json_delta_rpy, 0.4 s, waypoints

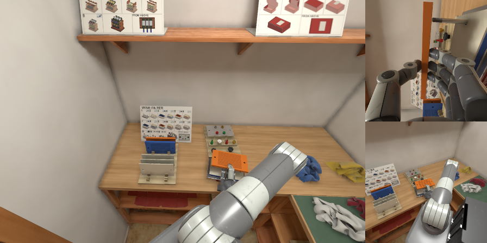R 275 -420 1010, 68 -73 -5, -3 4 -100, 8, tips 0 -19 176, 30 12 177, 0 12 178, -30 12 178. Base. Head -35 41. Camera 10 109 1853, 62 -43 -66, -57 -82 0

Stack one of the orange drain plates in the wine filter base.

{"arm": {"position": {"x": 0.9, "y": -2.0, "z": -7.0}, "rotation": {"roll": -0.4, "pitch": -0.1, "yaw": 0.3}, "grip": 0.00, "thumb": {"thumb_x": 0.0, "thumb_y": 20.2, "thumb_z": -8.7}, "index": {"index_x": 0.0, "index_y": -9.5, "index_z": -3.8}, "middle": {"middle_x": 0.0, "middle_y": -10.4, "middle_z": -4.0}, "ring": {"ring_x": 0.0, "ring_y": -10.4, "ring_z": -4.0}}}
